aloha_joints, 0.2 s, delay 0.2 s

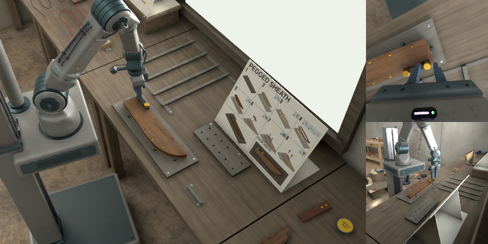R joints 15 35 40 135 -54 27 -105, 391 119 872, 0 0 -100, 9 100 0, 33. Torso joints 553. Base. Camera 106 -1191 2190, 23 62 -75, 94 -35 -1
[0.261, 0.616, 0.691, 2.353, -0.948, 0.469, -1.825, 0.30, 0.553, 0.000, 0.000, 0.000]

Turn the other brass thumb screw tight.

[0.385, 0.686, 0.844, 2.359, -1.098, 0.561, -2.443, 0.30, 0.553, 0.000, 0.000, 0.000]
